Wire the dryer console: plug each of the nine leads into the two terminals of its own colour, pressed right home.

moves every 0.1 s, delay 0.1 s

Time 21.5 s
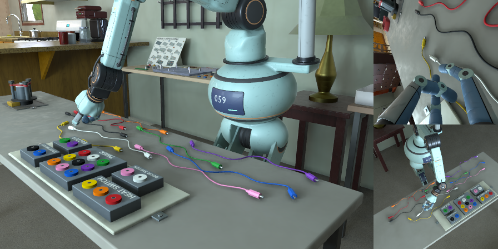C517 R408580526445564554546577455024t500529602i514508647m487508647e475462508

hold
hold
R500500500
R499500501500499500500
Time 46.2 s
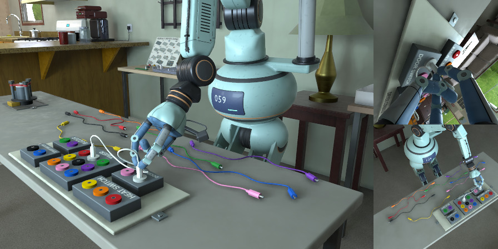C517 R476575418452573452447432449018t500528601i509507645m492507645e515449480

R498496498
R498496498
hold
Rt500501501
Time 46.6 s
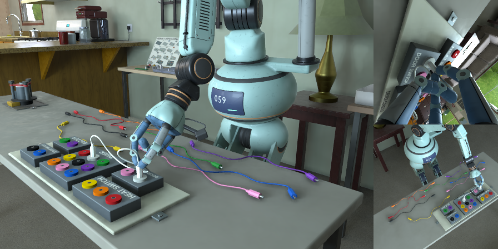C517 R475574418452574453447433449015t500528601i509503644m492503644e515448480

hold
Rt500500499i504503499m496503499
Ri509506499m491506499
Ri509506499m491506499
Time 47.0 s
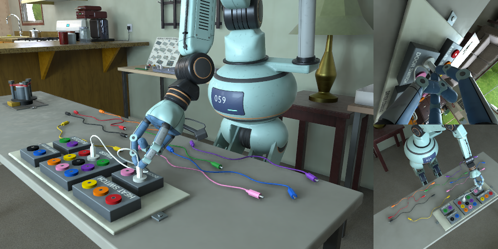C517 R475574418452574453447433449017t500528601i510503644m490503644e515448480

Ri509506500m491506500
Rt500500501i501501502m498502502
Rt500500502i497500503m502500503
Ri495498503m504498503
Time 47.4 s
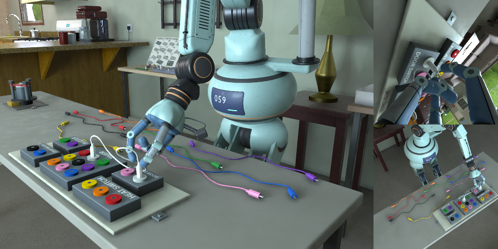C517 R475574418452574453447433449029t500528601i517509645m483509645e515447480

hold
hold
Ri499500500m502500500
Rm501500500
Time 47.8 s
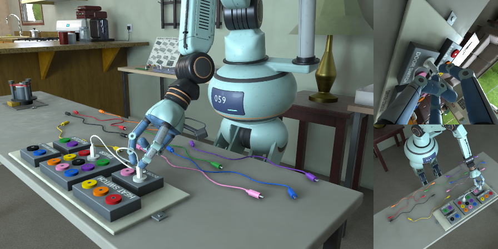C517 R475574418452574453447433449024t500528602i514508647m487508646e515447480

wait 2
R508489508
R517478516500500499500
R524473519497503496500
R527476518495507493500
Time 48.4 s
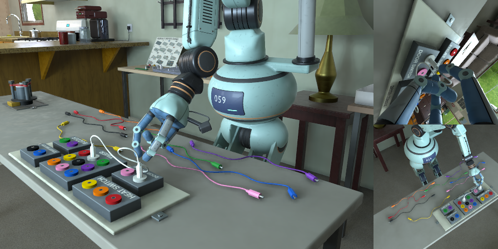C517 R480567422453574452446433449023t500528603i514508647m487508646e519439484

R525483514493509491500
R521490509492511490500
R519495506492512489500
R519497505492512488500
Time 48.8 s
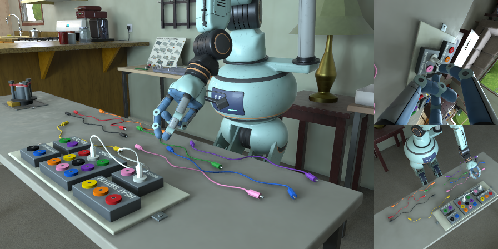C517 R491561427456575451430437466024t500528602i514508647m487508646e524432488

R519498503491511488500
R520500503492511488500
R519501502492512488500
R519501502492512488500
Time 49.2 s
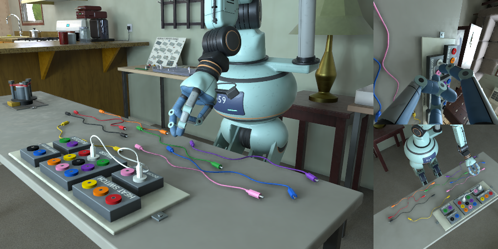C517 R499560429461576448416448487024t500528602i514508647m487508646e527430488

R520502501493511487500
R519503501493511487500
R520504500493512487500
R519505500494512488500
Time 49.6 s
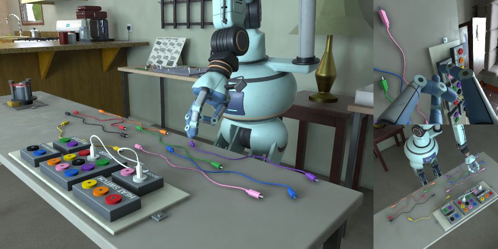C517 R509562429467577446406467511023t500528603i514508647m487508646e530430487

R519505500494512488500
R519505500494511487500
R519505500494512486500
R519504500495512487500
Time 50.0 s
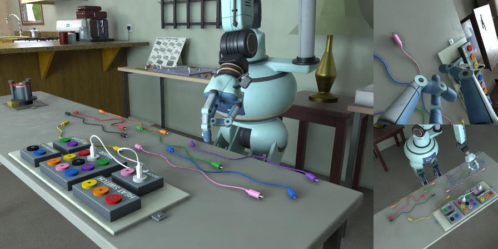C517 R518564429472578444405488530024t500528602i514508647m487508646e533431486

R519504500495512487500
R520505500495512487500
R519505500495512487500
R519504500496512486500
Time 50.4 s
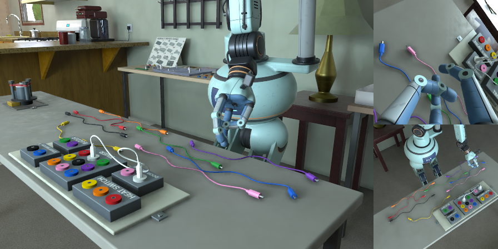C517 R525566429476579443411506545023t500528603i514508647m487508646e536432484

R519504500496512486500
R519505500496512486500
R519505500497512487500
R519505499497512487500
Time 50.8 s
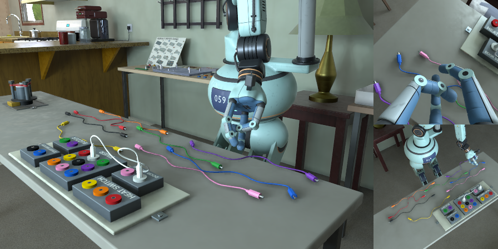C517 R535568429483580442426528561024t500528602i514508647m487508646e539433482

R519505499497512486500
R519505500498512486500
R518505500498512486500
R519506499498512486500
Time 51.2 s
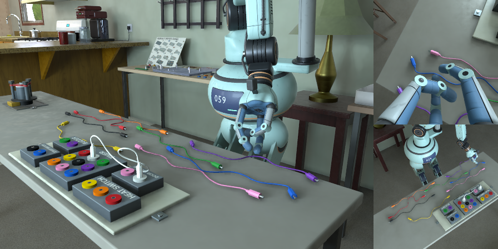C517 R543570428488580442443543570023t500528603i514508647m487508646e543435481

R518506498499512486500
R518506498499512486500
R518507497499512487500
R518509496499512487500
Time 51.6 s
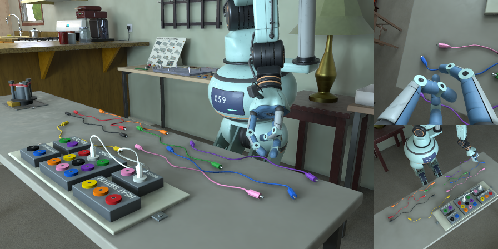C517 R552573427495581441470555578024t500528602i514508647m487508646e546437479

R516511495500512486500
R513512494500512487500
R508513492500510490500
R504513491501507493500
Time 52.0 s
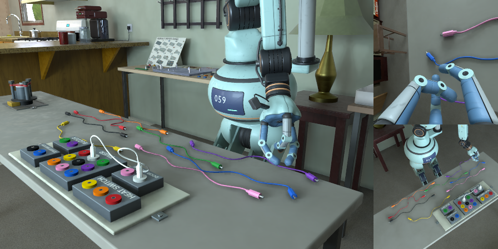C517 R558578425499581442494558581024t500528602i514508647m487508646e549442475

R501508494501504496500
hold
hold
hold
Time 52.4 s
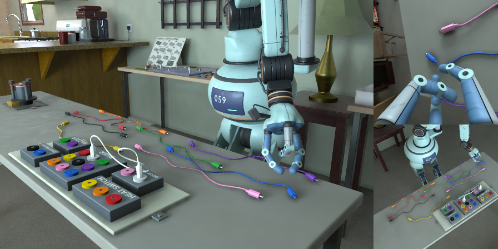C517 R558580423500582442499558582023t500528603i514508647m487508646e548444474

hold
R500506488
R499511478
R499513479
R500512486
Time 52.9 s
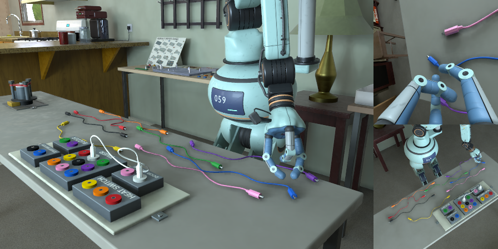C517 R558583417500582442499558582024t500528602i514508647m487508646e548448472

R501510493
R501508497
R500507500
R500505501
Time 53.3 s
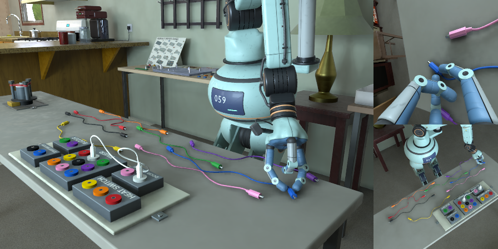C517 R558588414500582442499558582023t500528602i513507646m487507646e548452470

R500503501
Ri501503501m500503501
Ri501505502m500505502
Ri501506503m500507503
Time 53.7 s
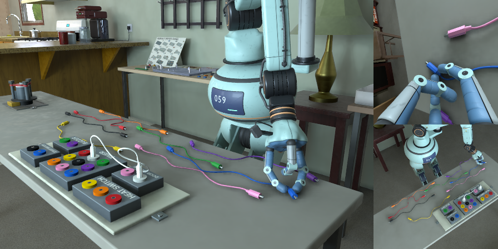C517 R558588415500582442499558582022t500528603i513506646m487506646e549453470

Ri491499500m509500500
Ri481493490m520492488
Ri483493490m518493489
Ri487497492m514496491
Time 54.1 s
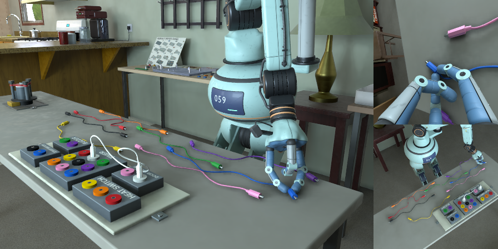C517 R558588415500582442499558582015t500528602i509503646m492503645e548453469

Ri488500494m512499494
Rm512500494
hold
Rt500500499
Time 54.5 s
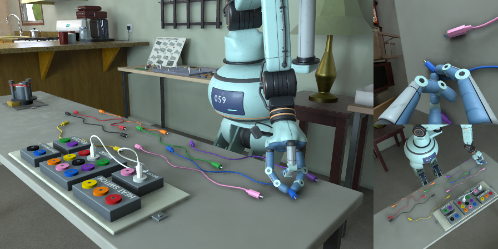C517 R558589415500582442499558582015t500528603i509502645m492502644e548453469

Rt500500498
Rm512499494
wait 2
R497485501499498503500
R494469501497495507500
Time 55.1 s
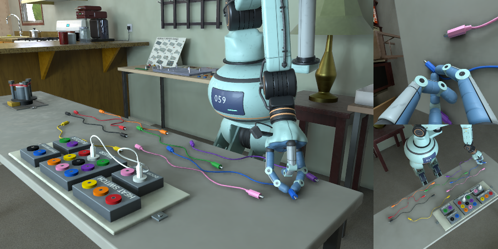C517 R557586415500581442497558581015t500528600i509502645m492502645e548451470

R492461501497493511500
R490462502497492514500
R486463504497491515500
R482466506498492516500
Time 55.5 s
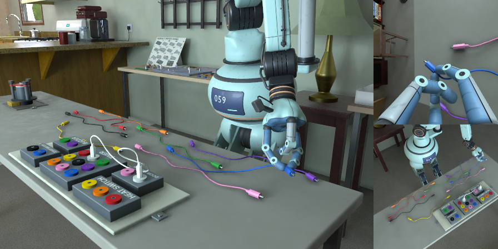C517 R553571415493578438479560578015t500528601i509502645m492502645e548438478

R478469507499492517500
R476473509501493517500
R473479510502494517500
R470482511502494517500
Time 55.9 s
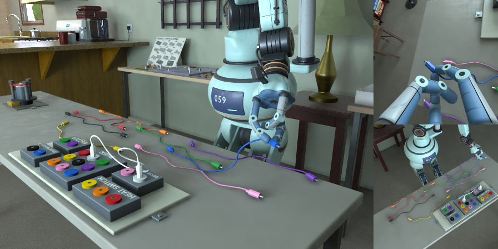C517 R543558419481575436457552574015t500528600i509502645m492502645e546428486

R469486513503494517500
R468490514505494517500
R467492513506495517500
R467493513506495516500
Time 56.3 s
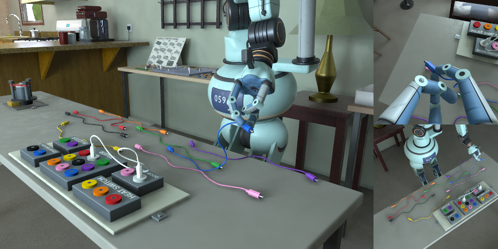C517 R529552425468572438439534571015t500528600i509502645m492502645e542425490

R468494513507495516500
R467493514508495516500
R467493514508496515500
R467494513509496515500
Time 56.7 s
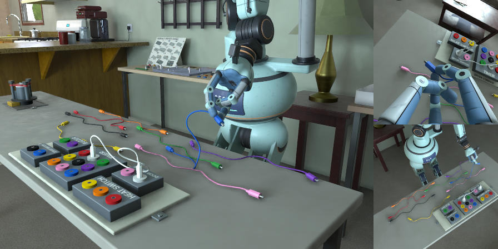C517 R514549431456569443428510569015t500528601i509502645m492502645e537423492

R465494511510496515500
R465494509511496514500
R464495507511496514500
R464496505511496514500
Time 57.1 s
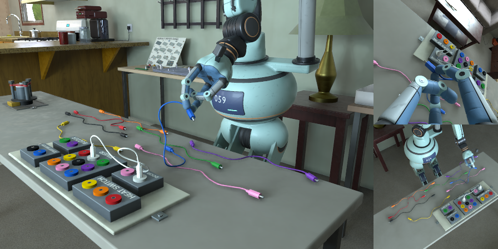C517 R498547436444567450424484563015t500528600i509502645m492502645e532422494

R464497502512496513500
R463497500513496512500
R462498498514496512500
R462498495514496511500
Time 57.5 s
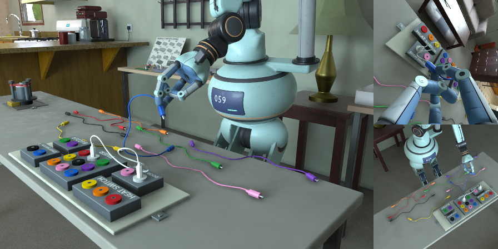C517 R482545437435564459426459553015t500528601i509503645m492502644e526425494

R461499492514496511500
R462500491514496510500
R463503491515496510500
R463505490516497509500
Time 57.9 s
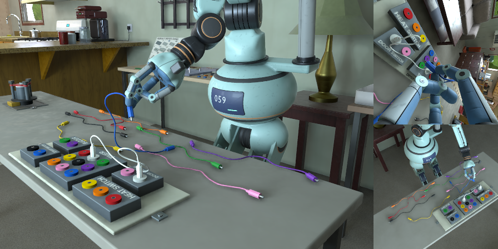C517 R463545434426561470432435535015t500528600i509503645m492502644e520430491

R464509489516497508500
R466513489516496507500
R467519489517496507500
R469523490516496506500
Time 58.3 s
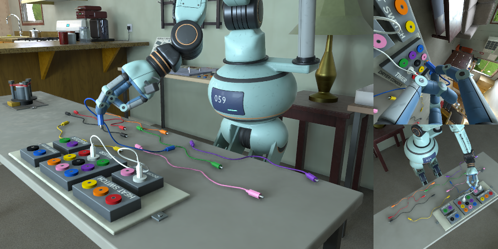C517 R447551430421559482439422514015t500528601i509503645m492502644e514441485

R473531489515496504500
R477535490512497503500
R482533492508499502500
R488526494
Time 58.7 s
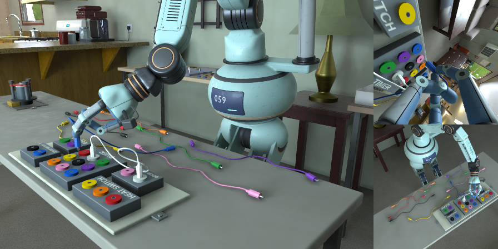C517 R437563426419558489442419498015t500528601i509503645m492502644e508458478

R494514496
R498505499500499500500
hold
hold
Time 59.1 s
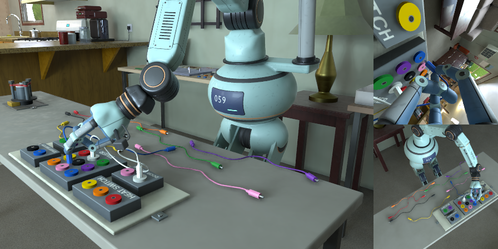C517 R435569425419558490442418496015t500528600i509503645m492502644e507462477

hold
hold
hold
hold
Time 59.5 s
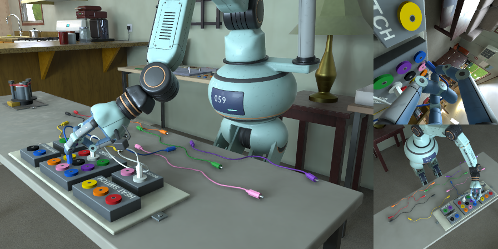C517 R435569425419558489442418496015t500528601i509503645m492502644e507462477

R501503500499501499500
R501506500499501497500
R501508500
R500507500
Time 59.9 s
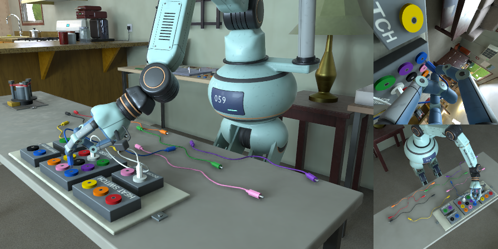C517 R435570425420560490440420498015t500528600i509503645m492502644e507463477

R500506500
R500505500
R501506500
R501507500
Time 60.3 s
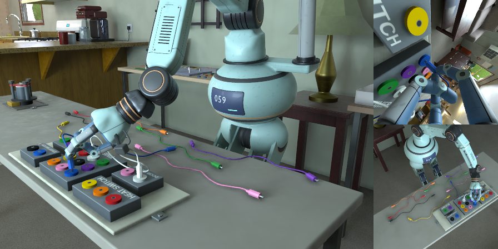C517 R435573425420560490440420498016t500528601i509505645m492504645e507465477

hold
hold
hold
R501504500
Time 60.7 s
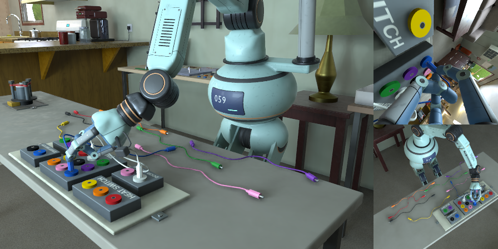C517 R435574425420560490440420498016t500528601i509505645m492505645e507465477

R502506500
R502507500
R501507500
R501506500
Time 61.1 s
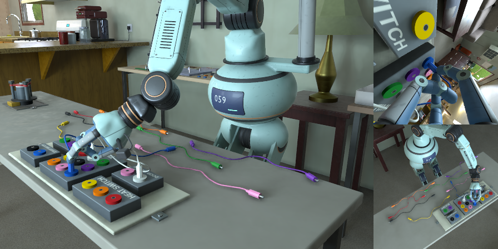C517 R436575425420559490441420498017t500528600i509506645m492506645e507466476

R501507500t500500502
hold
Ri488494493m512493493
Rt500500499i488493493m512492493
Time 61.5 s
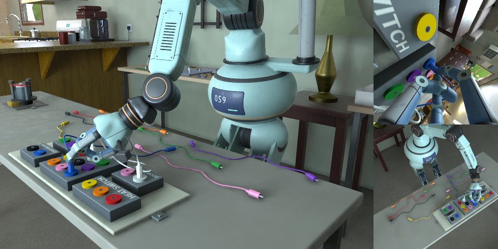C517 R436575425420559490441419498018t500528602i509508646m492508645e507467476

hold
R500504500
R499500500
R498497500
R499497500
R500498500
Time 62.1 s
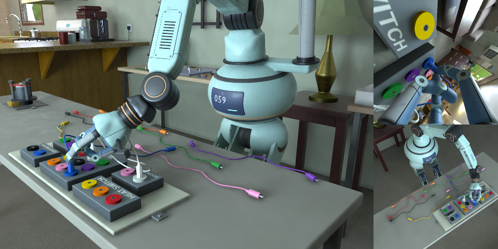C517 R435574425420560490440420498015t500528601i509504645m492504645e507466476

Rt500500502
Rt500500501i488498494m512497494
Ri505504499m495503499
Rt500500499i509505499m491506499
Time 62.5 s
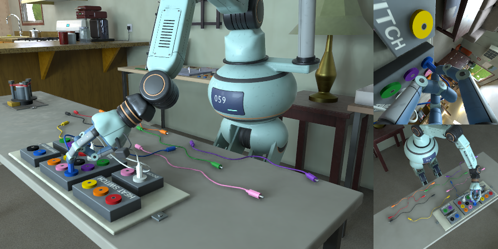C517 R435574425421560490440420498015t500528602i509503645m492503645e507466477

Rt500500499i509505499m491506499
Rt500500499i508505500m492505500
Ri501501502m499501502
Ri497500502m502499502
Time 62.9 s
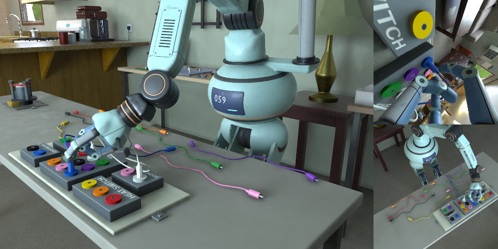C517 R436574425421560490440420498029t500528601i518509644m483509644e507465477

Rt500500501i496499502m504498502
Ri496499501m503499501
hold
hold
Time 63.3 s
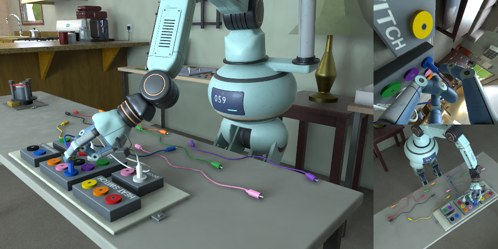C517 R436574425421560490440420498025t500528602i514508646m486508646e507465477

R511490502
R523480504500500499500
R529475507499497496500
R529477510497494493500
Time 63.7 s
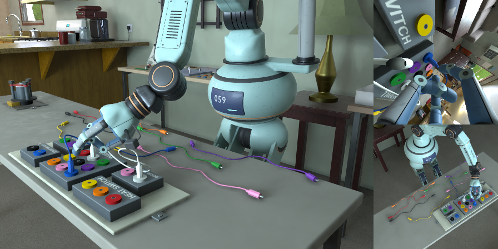C517 R444567426422562488438421497024t500528602i513508646m486508646e511456478

R523483512496492489500
R517490512496491487500
R513494512497490486500
R511496513499490485500
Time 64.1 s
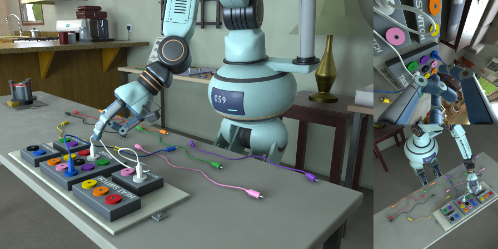C517 R453562431437573474426433492024t500528602i513508646m486508646e511441487

R510497514500490484500
R510498515501490484500
R508500515501490484500
R507502515502490484500
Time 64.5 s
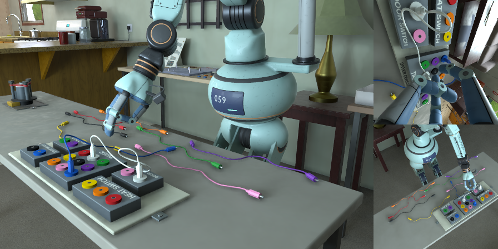C517 R458562437460585466415452479024t500528602i513508646m486508646e507434495

R507504515502490484500
R506504515502490484500
R505505517502490484500
R505506518502490484500
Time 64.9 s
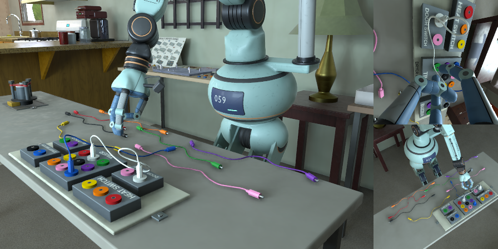C517 R461564444486593465410473465024t500528602i513508646m486508646e502433501

R505508517502490484500
R505508517503490484500
R505508517505491484500
R504508517507491485500
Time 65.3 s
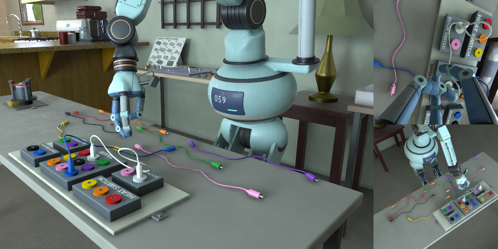C517 R465567452516594471414499450024t500528602i513508646m486508646e494437504

R505509516508491485500
R505508515510492486500
R505508514511493487500
R505508514512493488500
